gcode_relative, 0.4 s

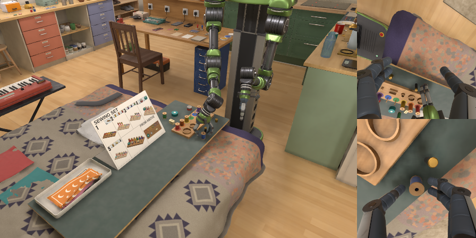R 663 54 38, -3 3 -100, -74 67 4, 45, tips 0 -32 146, 12 31 146, -12 31 146. L 517 231 177, 1 0 -100, 94 34 1, 100, tips 0 59 146, 12 -58 146, -12 -58 146. Base. Camera 1828 671 1042, -68 -47 -56, -56 83 -1

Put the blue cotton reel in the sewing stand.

T1 G91 G1 X0.1 Y-1.1 Z-2.0 A0.0 B0.0 C0.0 S45.7
T2 G91 G1 X0.0 Y0.0 Z0.0 A0.0 B0.0 C0.0 S99.9
